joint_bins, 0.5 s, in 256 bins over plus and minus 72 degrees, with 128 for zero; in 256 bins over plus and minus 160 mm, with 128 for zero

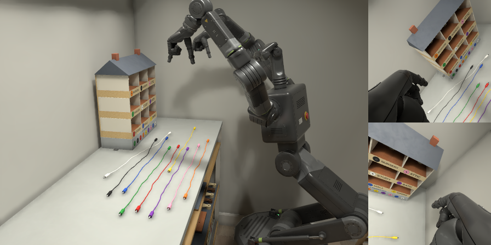R joints 155 -10 -87 39 100 -102 50, 497 83 447, 0 0 -100, 100 0 0, 72, tips 15 -12 123, 15 106 124, 6 44 74, -10 40 66, -21 39 60. L joints 26 129 27 63 123 -103 -6, 328 508 467, 0 0 -100, -100 0 0, 71, tips 15 12 123, 15 -104 124, 6 -44 75, -10 -40 68, -22 -38 61. Torso joints 149. Base. Camera -411 1553 602, 54 -79 -30, -82 -57 -1

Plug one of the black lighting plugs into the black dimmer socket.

128 128 128 128 128 128 128 191 128 128 128 128 128 128 128 128 128 128 128 128 128 128 128 126 113 120 158 110 153 137 104 128 113 122 128 146 116 128 128 128 128 128 128 128 128 128 128 128 128 128
